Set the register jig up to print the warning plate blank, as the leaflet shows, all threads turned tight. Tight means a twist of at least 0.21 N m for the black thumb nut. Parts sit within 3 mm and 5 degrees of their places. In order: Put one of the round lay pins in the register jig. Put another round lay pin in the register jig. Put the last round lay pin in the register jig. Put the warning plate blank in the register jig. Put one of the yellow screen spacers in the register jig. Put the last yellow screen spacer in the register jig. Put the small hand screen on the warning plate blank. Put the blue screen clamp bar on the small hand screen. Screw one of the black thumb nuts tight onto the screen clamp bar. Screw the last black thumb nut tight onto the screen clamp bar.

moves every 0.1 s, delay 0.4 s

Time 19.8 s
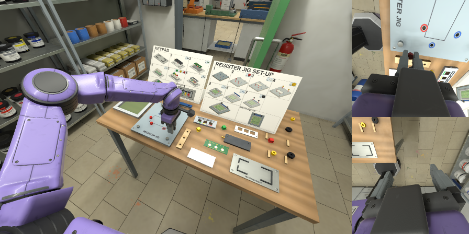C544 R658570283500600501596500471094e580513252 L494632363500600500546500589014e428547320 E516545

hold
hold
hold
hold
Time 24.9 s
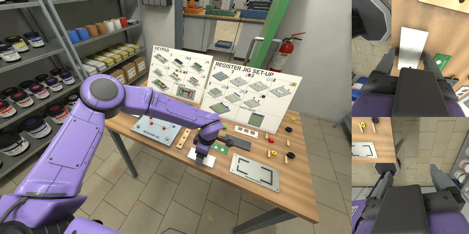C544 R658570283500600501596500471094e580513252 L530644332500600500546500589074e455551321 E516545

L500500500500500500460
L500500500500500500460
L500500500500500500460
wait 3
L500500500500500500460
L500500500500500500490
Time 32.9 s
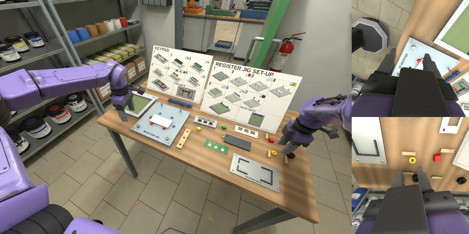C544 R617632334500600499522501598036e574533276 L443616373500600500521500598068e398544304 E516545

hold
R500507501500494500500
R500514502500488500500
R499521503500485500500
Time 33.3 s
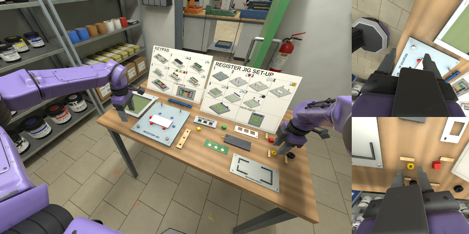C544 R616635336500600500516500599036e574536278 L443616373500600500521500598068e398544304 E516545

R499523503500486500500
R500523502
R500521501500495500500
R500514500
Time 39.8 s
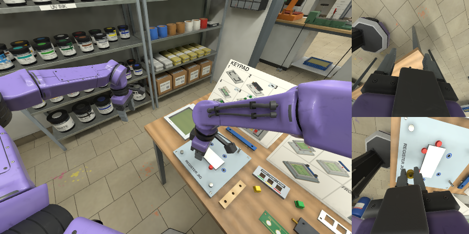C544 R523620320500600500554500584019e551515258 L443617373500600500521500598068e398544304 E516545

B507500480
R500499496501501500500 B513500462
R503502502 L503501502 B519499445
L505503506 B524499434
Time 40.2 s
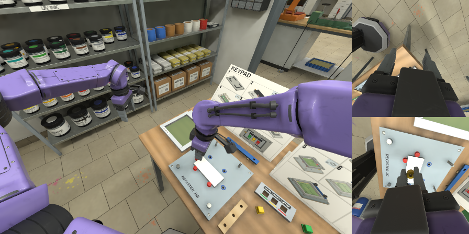C545 R523621319500600499554501584019e551515257 L443617373500600499521501598068e398544303 E516545

B527498429
R502499499 B526499430
B524499435
B519499447
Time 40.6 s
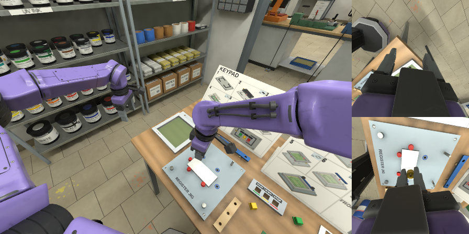C544 R523620320500600501554499584019e552515260 L444616374500600501521499598068e399545306 E516545

B514500462
R498500500 L498500499 B507500482
hold
L496499497
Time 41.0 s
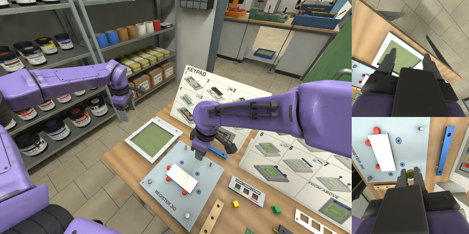C544 R523620320500600500554500584019e551515259 L444616373500600500521500598068e398544304 E516545

hold
R500500500
hold
hold
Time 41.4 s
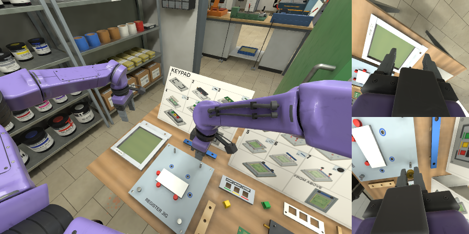C544 R523620320500600500554500584019e550515258 L443617373500600500521500598068e398544304 E516545

hold
hold
E496505
E479525
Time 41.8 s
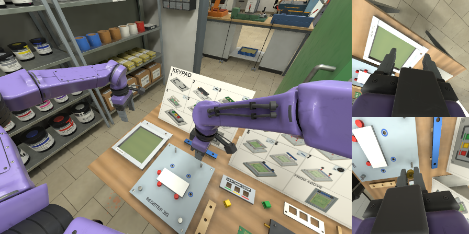C544 R523620320500600500554500584019e551515259 L443616373500600500521500598068e398544304 E516545

E456553
E439573
E439572
E457551
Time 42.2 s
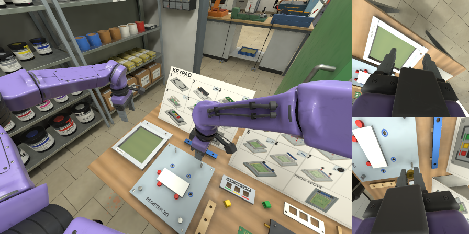C544 R523620320500600500554500584019e551515259 L443616373500600500521500598068e398544304 E516545

hold
hold
hold
hold
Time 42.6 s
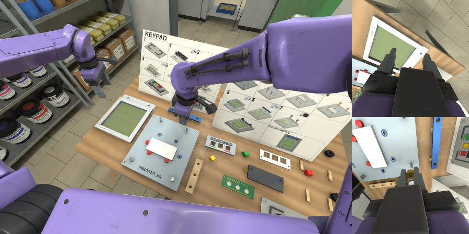C558 R505616327500600500537500593019e544511272 L416612363500600500501500600068e386540287 E505559

hold
hold
R505510499500501500500e504503506
R509521498e506506512
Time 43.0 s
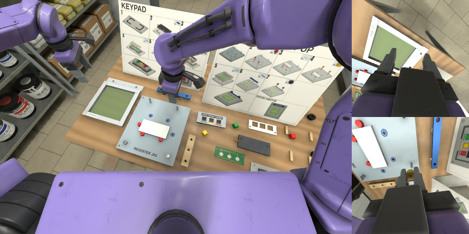C563 R498615329500600500529500596019e541509278 L406611358500600500493500600068e382539279 E500564

R512530497500502500500e505509516
R511531498e500509514
R507523499
R503513499
R501505499
hold
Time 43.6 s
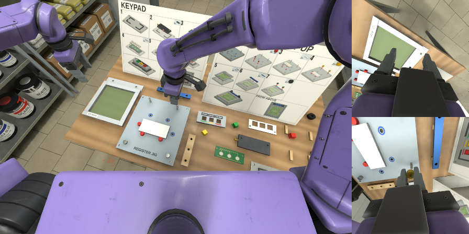C563 R500620328500600500530500595019e543511280 L406611358500600500493500600068e382539279 E500564

hold
hold
R500504501
R500507501
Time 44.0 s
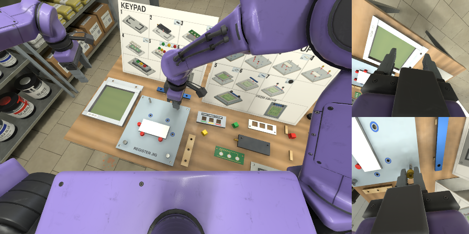C563 R501626328500600500531500595019e542513283 L406611357500600500493500600068e382539279 E500564

R500510501
R500510501
R500508500
hold
hold
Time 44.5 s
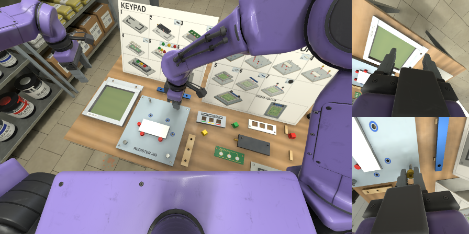C563 R501626328500600500531500595019e542513283 L406611358500600500493500600068e382539279 E500564

hold
hold
R500508500e502505507
R500516500e502510512
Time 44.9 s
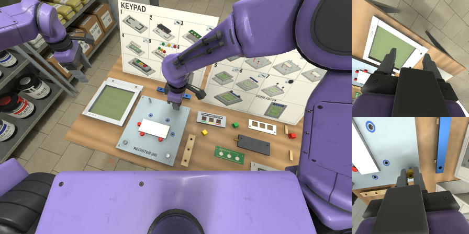C563 R501629328500600500531500595019e541514284 L406611357500600500493500600068e382539279 E500564

R500521500e501512514
R500521500
R500514500
hold
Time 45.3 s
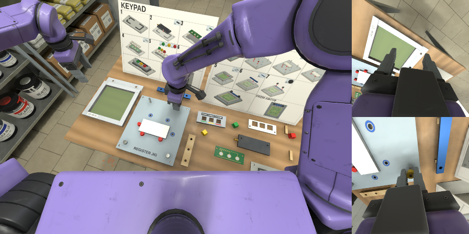C563 R501630328500600500531500595019e541515285 L406611358500600500493500600068e382539279 E500564

hold
hold
hold
R500500500500500500517
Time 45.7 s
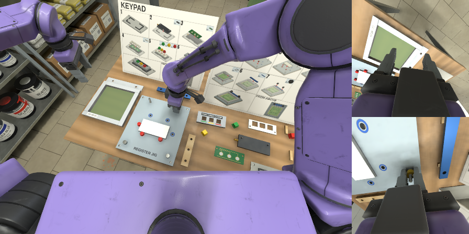C563 R501636328500600500531500595019e540518288 L406611357500600500493500600068e382539279 E500564

hold
hold
hold
R501498500
R501486500
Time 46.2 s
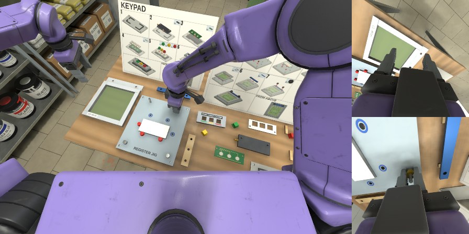C563 R501636328500600500531500595020e540518289 L406611357500600500493500600068e382539279 E500564

R502471500
R508459498
R518455495
R537465491
R553478487
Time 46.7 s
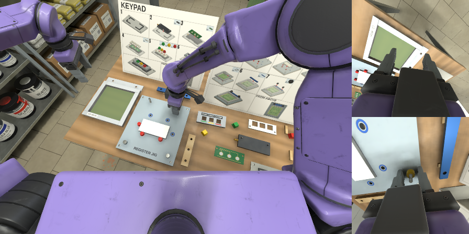C563 R501636328500600500531500595036e541518288 L406611357500600500493500600068e382539279 E500564

R566490485
R572496483
R575499482
R575500482
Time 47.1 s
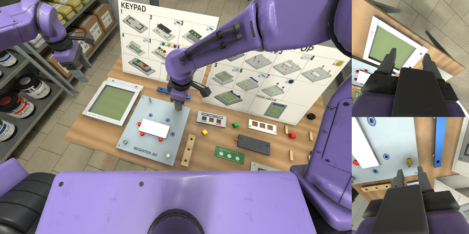C563 R506623327500600501531499595036e548511282 L406611358500600500493500600068e382539279 E500564

R575501482
R575501482
R575501481
R572500481499500499500e548502469
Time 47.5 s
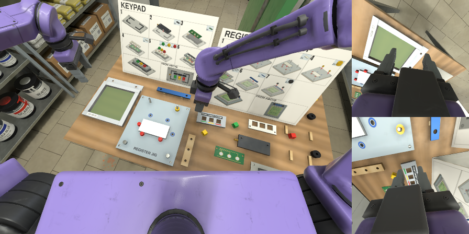C563 R526620322499600501531499595036e562505275 L406611357500600500493500600068e382539279 E500564

R558500482498500500500e574520473
R542500487e601547478
R531501492499500499500e616577481
R526502497501500498500e610600481
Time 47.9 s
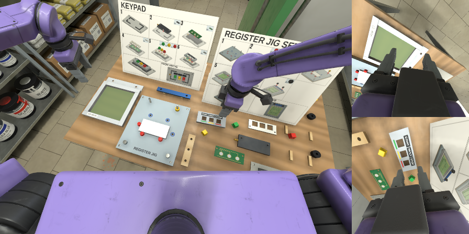C563 R549620317499600501531500595036e577503267 L406611357500600500493500600068e382539279 E500564

R526502499502501498500e591614480
R524501499e568617479
R524500497e547620479
R527500496501501498500e528627478
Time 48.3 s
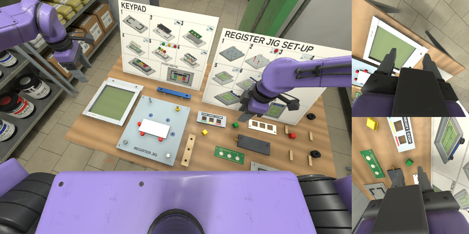C563 R564620311498600498530502595036e604514258 L406611358500600500493500600068e382539279 E500564

R532501494e511624475
R536502493e499601473
R540502491e492571470
R550502488e490548462
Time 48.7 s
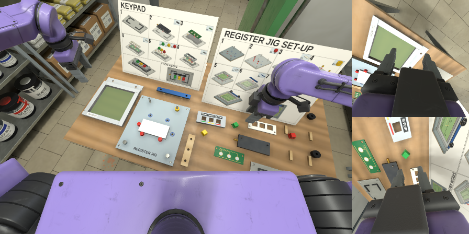C563 R571620310498600500530501595036e629549251 L406611358500600500493500600068e382539279 E500564

R560501485e490532455
R570501482e488525452
R576501481499501498500e488516454
R578501480e489508458
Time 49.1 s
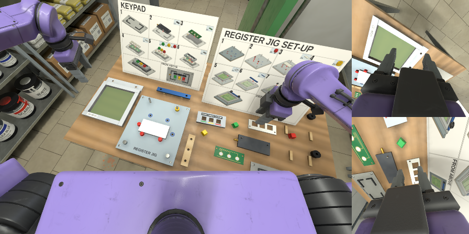C563 R581620308498600501530500595036e631584243 L406611357500600500493500600068e382539279 E500564

R577501480e491500463
R576500480e493495469
R576500481e495492476
R577500483e497494484
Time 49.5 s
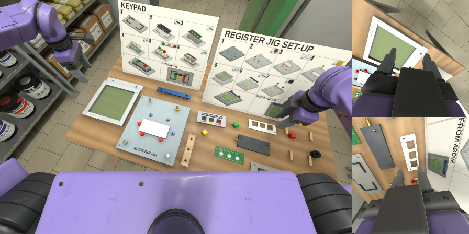C563 R600620304498600501530499595036e628594229 L406611358500600500493500600068e382539279 E500564

R576500487e501491494
R573500502
R567500520
R554501541
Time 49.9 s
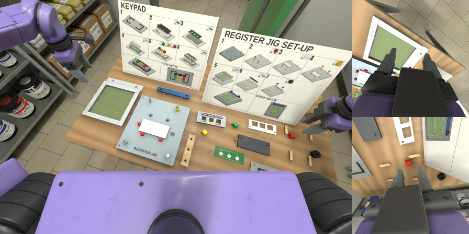C563 R623621298499600501531499595036e625594219 L406611358500600500493500600068e382539279 E500564

R542501557
R532500567500500499500
R527499571500500499500
R525499572
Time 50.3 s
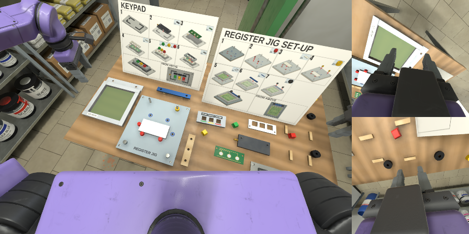C563 R645621297499600501531500595036e626591220 L406611358500600500493500600068e382539279 E500564

R525499571
R523504565
R520511556
R513521540
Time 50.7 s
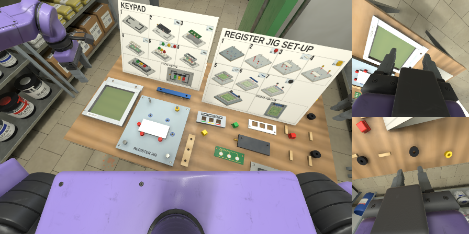C563 R657621315498600499530501595036e632580237 L406611357500600500493500600068e382539279 E500564

R508528523
R504525510
hold
hold
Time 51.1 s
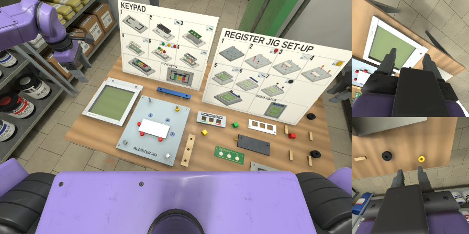C563 R664622335498600499531502595036e630560260 L406611357500600500493500600068e382539279 E500564

hold
hold
hold
R500499500500508500500
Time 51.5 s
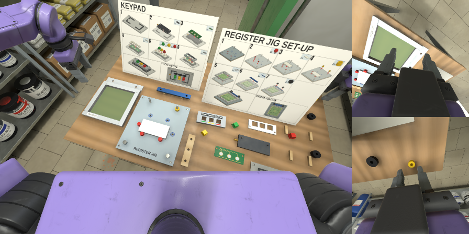C563 R666630341499600500531501595036e627560268 L406611357500600500493500600068e382539279 E500564

R500499500500516500500
R499498501500523500500
R499498501500526499500
R499498501500527499500
